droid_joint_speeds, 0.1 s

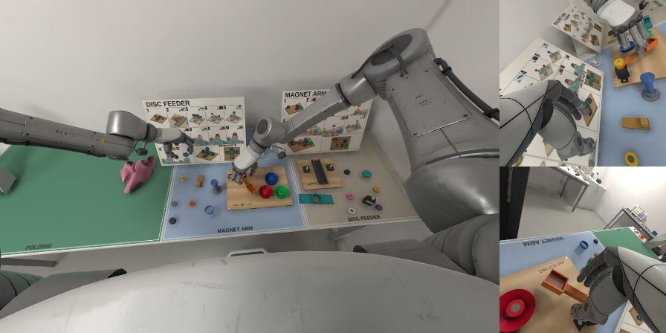R joints 87 38 -124 98 -23 24 76, 465 -18 85, 0 1 -100, -45 89 0, 40, tips 14 23 134, 25 78 136, 7 79 135, -11 44 71. L joints 87 69 -128 113 37 -3 44, 576 239 132, 0 -1 -100, -51 86 -1, 41, tips 14 -22 134, 25 -79 136, 7 -80 135, -11 -43 71. Torso joints 809. Base. Head -5 57. Camera 126 -5 694, 54 -5 -84, -9 -100 0

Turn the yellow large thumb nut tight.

[0.13, -0.04, 0.04, -0.08, 0.17, -0.08, 0.26, 0.62, 0.000, 0.000, 0.000, 0.000, 0.000, 0.000, 0.000, 0.000, 0.000, 0.000, 0.000, 0.000, 0.01, -0.01, -0.01, -0.01, 0.01, 0.01, 0.00, 0.60, 0.000, 0.000, 0.000, 0.000, 0.000, 0.000, 0.000, 0.000, 0.000, 0.000, 0.000, 0.000, -0.001, 0.000, 0.000, 0.00, 0.00, 0.00]
